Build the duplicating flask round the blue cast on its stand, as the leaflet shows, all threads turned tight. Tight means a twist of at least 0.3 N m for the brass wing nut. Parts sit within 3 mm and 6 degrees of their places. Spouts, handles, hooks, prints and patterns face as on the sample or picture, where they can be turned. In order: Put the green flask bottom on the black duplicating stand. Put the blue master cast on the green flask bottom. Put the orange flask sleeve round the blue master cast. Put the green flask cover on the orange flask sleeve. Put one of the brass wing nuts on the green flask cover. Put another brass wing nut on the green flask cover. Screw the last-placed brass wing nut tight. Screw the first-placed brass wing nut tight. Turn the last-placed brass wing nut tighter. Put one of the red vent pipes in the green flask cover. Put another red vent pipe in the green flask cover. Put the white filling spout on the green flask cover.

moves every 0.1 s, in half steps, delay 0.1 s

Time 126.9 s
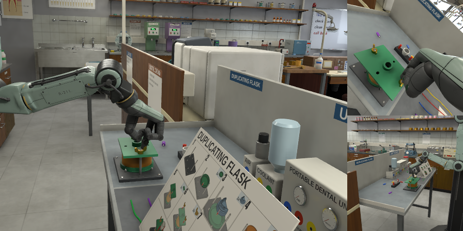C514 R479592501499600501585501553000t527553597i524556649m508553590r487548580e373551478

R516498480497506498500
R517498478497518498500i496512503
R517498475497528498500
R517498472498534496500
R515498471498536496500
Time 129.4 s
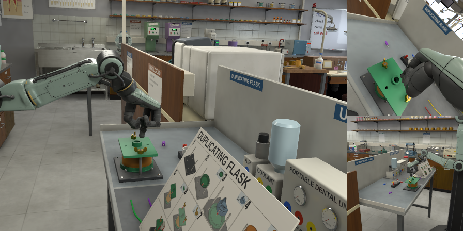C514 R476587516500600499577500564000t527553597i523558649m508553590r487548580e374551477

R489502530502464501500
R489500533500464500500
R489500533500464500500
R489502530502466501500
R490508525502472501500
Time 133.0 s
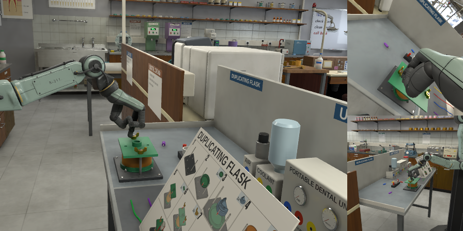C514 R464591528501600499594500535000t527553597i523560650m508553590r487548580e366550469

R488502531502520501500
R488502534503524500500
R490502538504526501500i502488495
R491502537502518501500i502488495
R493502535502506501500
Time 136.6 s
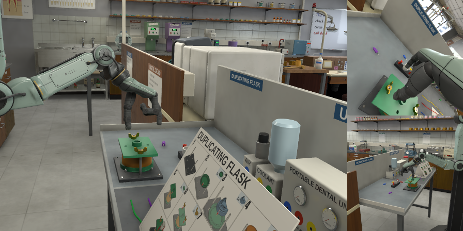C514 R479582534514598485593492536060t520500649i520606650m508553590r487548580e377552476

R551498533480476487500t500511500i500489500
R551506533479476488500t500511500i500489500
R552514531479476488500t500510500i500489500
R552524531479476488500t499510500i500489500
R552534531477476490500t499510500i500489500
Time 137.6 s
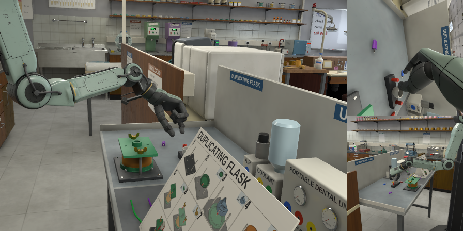C514 R506595550542581460569500573019t519528649i520579650m508553589r487548580e398549493

R503504500t500505500r499500500
R500500500500500500500m500500501r500500501
Rt500502500i500498500r501500500
Rt501505499i501494499m500500498r501500498
Rt500501500i500501500m500500499r500500499
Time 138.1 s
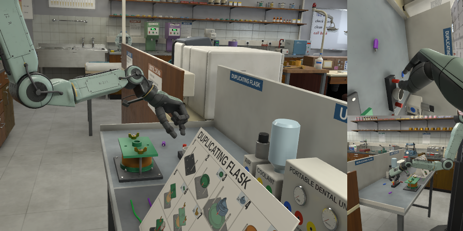C514 R507595550543581460568500573012t520533649i521576650m508553589r487548580e398549493

Rt500501500m499500500
Rm500500501r500500501
R501502498i500501500r500500501
R509516492
R517530482
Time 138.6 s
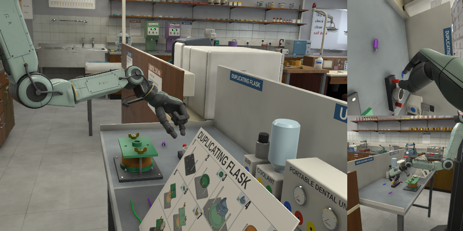C514 R507596549543581460568500573013t520534649i521578650m508553589r487548580e398549493

R519536479
R519534482t500502500i500499500
R516528487t500504500i500496500
R510522490t500504499i500497499r500500499
R504512495t500501500i499500500r499500500
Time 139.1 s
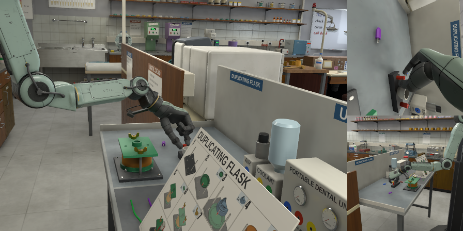C514 R512605545542581460568500573009t520536649i521576650m508553589r487548580e400548493

R501504498i500501500r500500501
Rt500505499i501495499m500500499r500500499
R498500499t499500500i500500501m500499500r501500500
Rt500503500i500498500
Rt500502501i500498501m500500501r500500501
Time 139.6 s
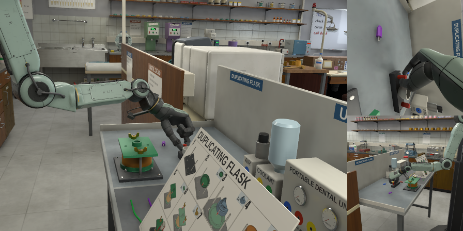C514 R512606544543581460568500573006t519539648i521575650m508552589r487548579e400548493

Ri500495500
Rt500504500
Ri500497500
Rt500507498i501494498m500500499r500500499
Rt501512496i502488496m500499496r500500496
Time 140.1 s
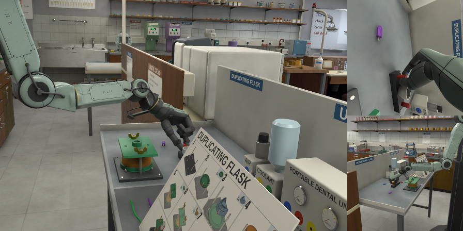C514 R512606544543581460568500573001t520542649i521571651m508552590r487548580e400548493

Rt502516494i503483493
Ri503484494m500500496r500500496
Rt502516495i503484494m500500496r500500497
Rm500500496r500500497
Rm500500496r500500497
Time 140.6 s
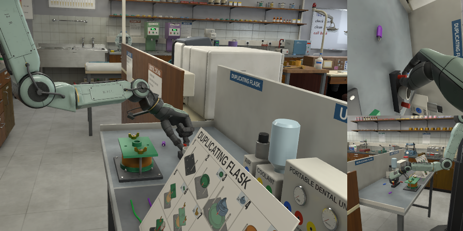C514 R512606544543581460568500573000t520543648i522570650m508552583r487549574e400548493

Rm500500496r500501497
R500496500
R500478500m500500496r500501497
R497458498500498500500
R486442486503486502500m500501497r500501497
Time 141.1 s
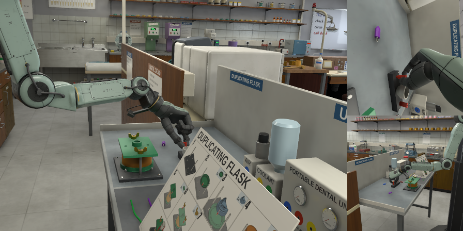C514 R512603544543581460568500573000t520543648i522570650m508552578r487550570e400548492

R471434472503474505500
R462432465503468505500
R460438463505466507500m500501499r500501499
R460452463503464505500
R459468465503464502500
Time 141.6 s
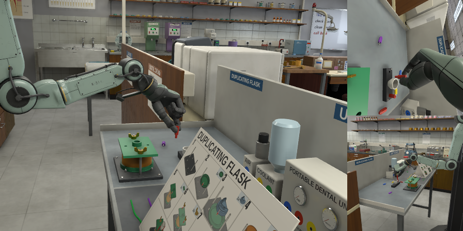C514 R503586537548584476546499589000t520543648i522570650m508554576r487551567e391551484

R459484465503464502500
R459494462502464501500
R459500462503462500500
R460504463504462498500
R460506463502464497500
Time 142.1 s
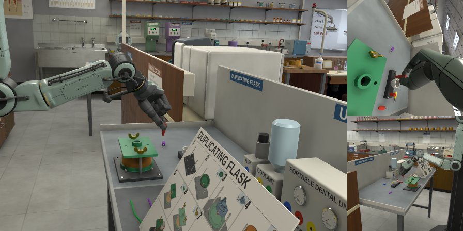C514 R491582527554584499509496600000t520543648i522570650m508554576r487551567e380552478

R460510463501464496500
R462512465501466496500
R465512467501470496500
R473512473501476496500
R482510483500484497500
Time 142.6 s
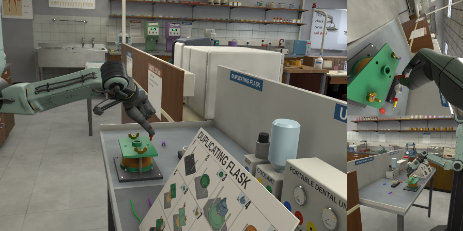C514 R481584520556581515481495598000t520543648i522570650m508554576r487551567e375551478

R492506494498492499500
R498502499
hold
hold
hold
R506502499497500513500
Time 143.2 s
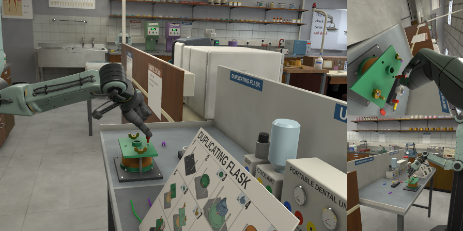C514 R480585518556581518476495597000t520543648i522570650m508554576r487551567e375551478

R511504499494500526500
R513506500494500531500
R512506502494500526500
R506504502496500515500
R502504501498500506500
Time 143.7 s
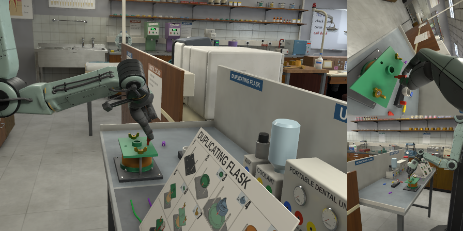C514 R482587518538591514476495597000t520543648i522570650m508554576r487551567e387551478

hold
R502500501501500498500
R503502500501500496500
R500502500502500494500
R496502499504500485500
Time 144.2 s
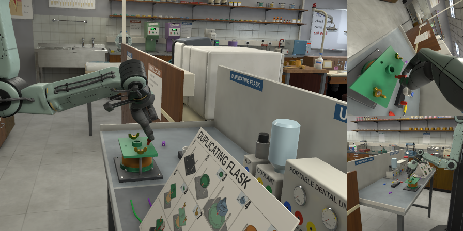C514 R482588518538591514476495597000t520543648i522570650m508554576r487551567e388551478

R490504497505500481500
R485508496505500478500t503516495
R487512497505500478500
R492516497504500485500
R497520498
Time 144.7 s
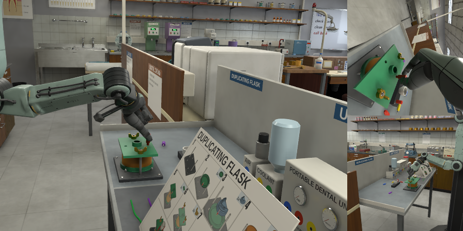C514 R480589518554582518475495597000t520543648i522570650m508554576r487551567e376551478

R498522499
R501520498
hold
hold
hold
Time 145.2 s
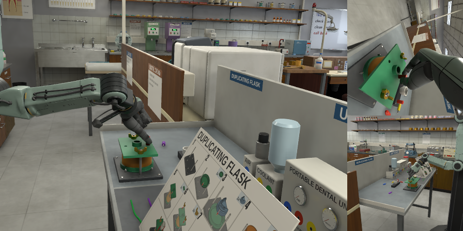C514 R480591518555581519475494597000t519544648i522571650m508554576r487551567e375551478

hold
hold
R500508500t502507498i501492498
R500502500t501500500i500499500
Rt500499500i500501500
R503502500
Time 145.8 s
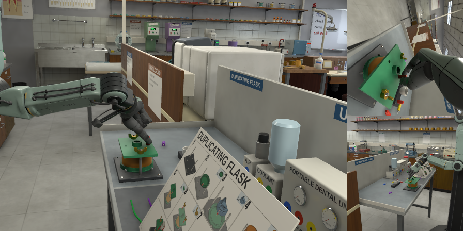C514 R480591518555582519475494597001t519543648i521572650m508554576r487551567e375551478

Rt500499500i500500499
Rt500499500i500501500
Rt500495500i499504500m500500501r500500501
Rt500494500i499506500m500500502r500498506
Ri499504500m500498508
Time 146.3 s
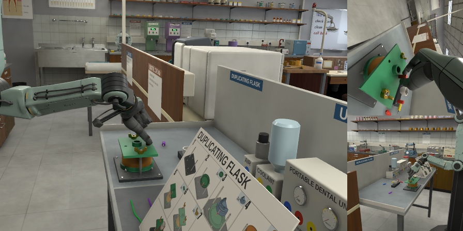C514 R480591517554582518475495597006t519540648i521575650m508554576r487551568e375551478

Rt501497500i500501500m500499506r500499506
Rm500499509r500499507
hold
Rm500500506r500499504
Rr500500502
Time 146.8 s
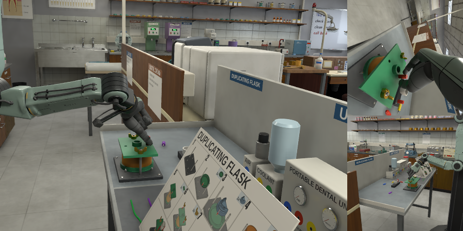C514 R480591518554582518475495597010t520536648i521578650m508552587r487549578e375551478

hold
hold
R502476501500502500500
R504456501500506503500t500498501i500501500
R516466505502518507500
